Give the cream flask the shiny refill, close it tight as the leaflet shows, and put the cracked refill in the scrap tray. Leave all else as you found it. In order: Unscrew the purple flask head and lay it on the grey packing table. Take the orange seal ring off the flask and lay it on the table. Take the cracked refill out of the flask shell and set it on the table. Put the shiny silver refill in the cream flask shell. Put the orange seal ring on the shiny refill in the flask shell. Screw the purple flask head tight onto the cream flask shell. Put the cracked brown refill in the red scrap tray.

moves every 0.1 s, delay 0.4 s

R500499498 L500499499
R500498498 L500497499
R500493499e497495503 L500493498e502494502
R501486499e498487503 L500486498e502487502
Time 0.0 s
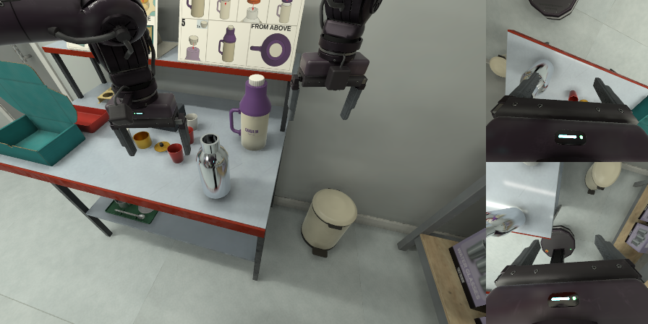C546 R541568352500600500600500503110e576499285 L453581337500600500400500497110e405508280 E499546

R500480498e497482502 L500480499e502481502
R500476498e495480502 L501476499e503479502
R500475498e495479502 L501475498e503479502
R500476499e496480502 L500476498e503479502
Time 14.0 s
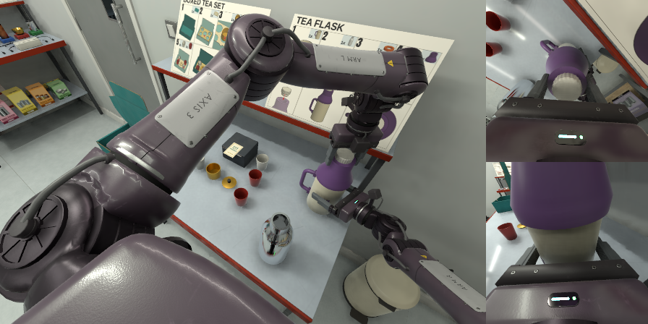C548 R569653359444521580582500558100e592590241 L571618356500600500600500510069e502533330 E541548

L499499500501449499500
L499499500501449499500e503502499
L499499500500449499500e504498497
L499499500501449500500e504502497
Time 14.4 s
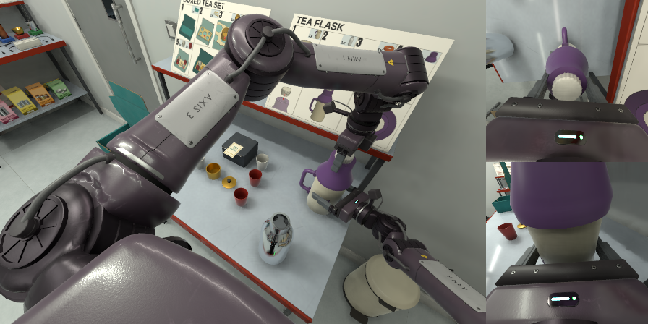C548 R569653359444521580582499558100e592590241 L571618356500600500563500578069e502533330 E541548

L499499499501449500500e503503498
L499499500500451500500e504502497
L499499500500456500500
L499499499501466500500e503506499
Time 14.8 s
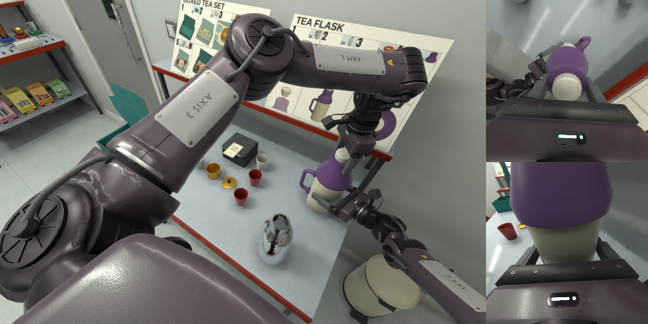C548 R569653359444521580582500558100e592590241 L572618356500600500489500599069e502532330 E541548

L499499499501478500500
L499499499500490500500
L499499499500497500500
hold
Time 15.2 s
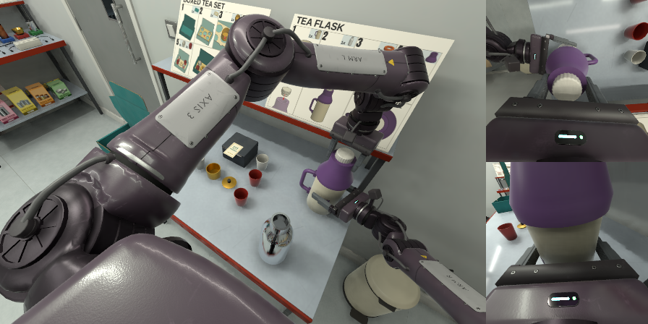C548 R569653359444521580582500557100e592590241 L572617356500600500425500566069e502533330 E541548

hold
L498499499500500500515
hold
hold
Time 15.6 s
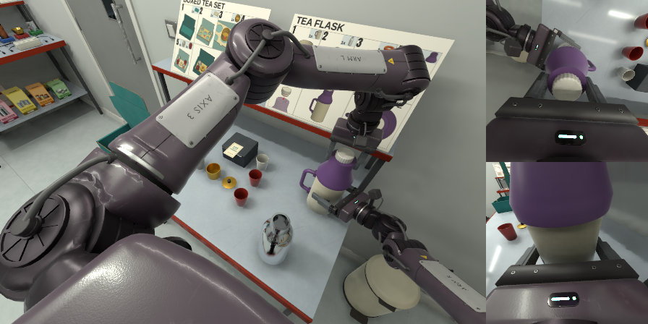C548 R569653359444521580582500557100e592590241 L572617356500600500413500549069e502534330 E541548

hold
hold
hold
L499500499500505500500
L499500499500512500500
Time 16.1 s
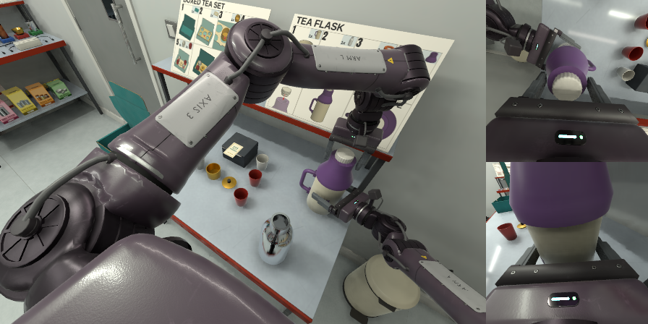C548 R569653359444520580582499557100e592590241 L572617356500600500413500549084e502534330 E541548

L499499498500524500500
L499500498500538500500e504493494
L498500499501547500500
L498499499501551500500
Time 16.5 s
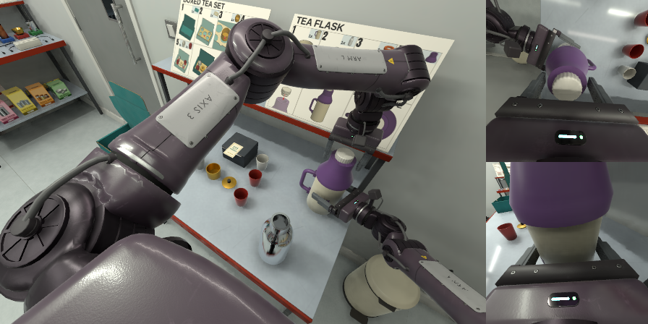C548 R569653359444520580582499557100e592590241 L572617356500600500416500554084e502534330 E541548

L499499499500552500500
L499499499500553500500e504500497
L499499499500553500500
L498500499500553500500e504502498
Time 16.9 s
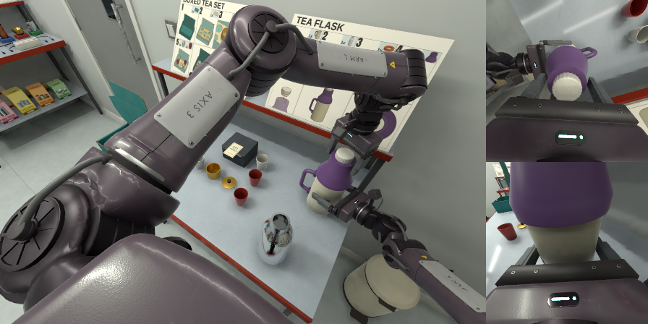C548 R569653359444520580582499557100e592590241 L572617356500600501462499592084e502530329 E541548

L499499499501553500500e504504499
L499500499501553500500e504505499
L499500499500553500500
L499500499500553500500e505504498
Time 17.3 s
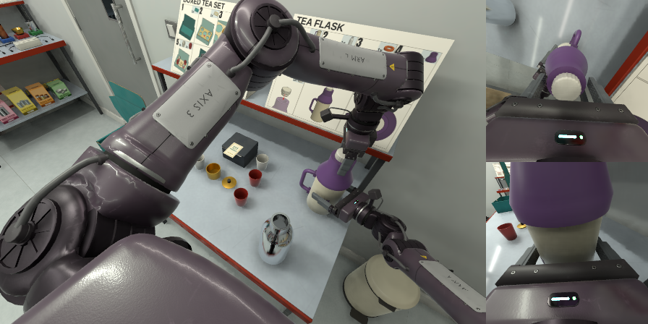C548 R569653359444520580582499557100e592590241 L572617356501600500541499591084e502528327 E541548

L499499498500553500500e504505499
L498500499500553500500e504503498
L499499499501553500500e505503497
L499500498501553500500e505505498
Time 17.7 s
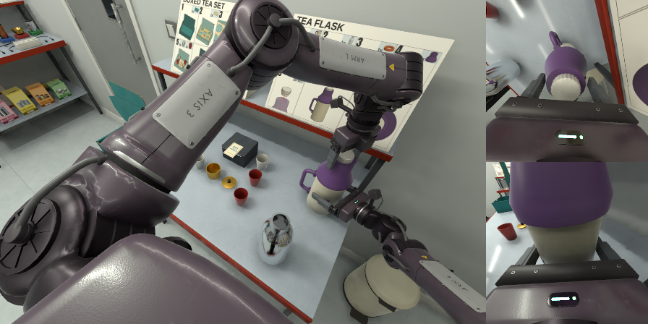C548 R569653359444520580582499557100e592590241 L572617356501600500595499532084e502527327 E541548

L499500498500553500500e505504498
L498500499500553500500e505503498
L499499499500553500500e504504498
L499499499500553500500e505505498
